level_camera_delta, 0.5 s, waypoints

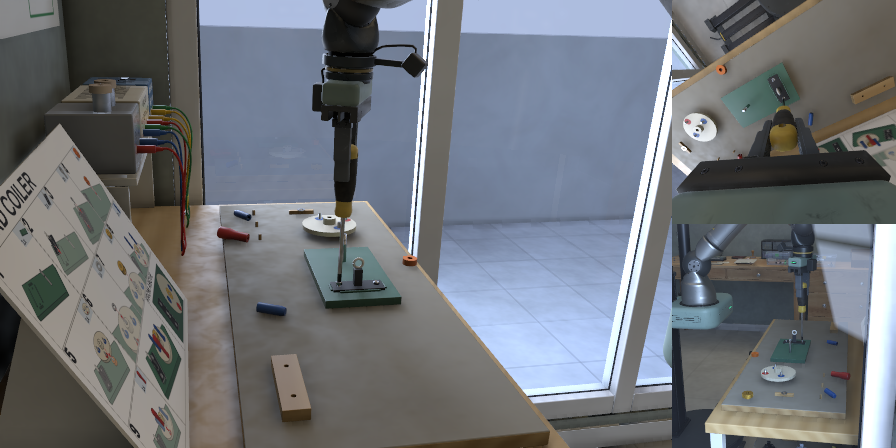R 19 219 869, 0 100 0, -20 0 -98, 31. Base. Camera 429, 1 32 95, 100 -3 0

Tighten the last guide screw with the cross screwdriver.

R498501500500625499491
